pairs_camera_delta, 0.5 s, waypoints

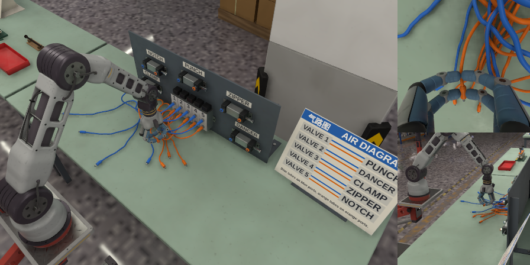R -191 26 1368, 7 72 69, 83 -43 36, 0, tips 18 -12 130, 18 4 132, -18 10 131, -18 -13 131. Base. Camera 1089, -2 -67 -74

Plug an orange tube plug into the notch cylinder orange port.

position x=+4 y=-3 z=-16 rotation rx=-0.2 ry=-0.1 rz=+0.1 thumb thumb_x=+0 thumb_y=+10 thumb_z=-6 index index_x=+0 index_y=-17 index_z=-12 middle middle_x=+0 middle_y=-16 middle_z=-9 ring ring_x=+0 ring_y=+18 ring_z=-10 | base forward=+0 left=+0 turn_left=+0.0
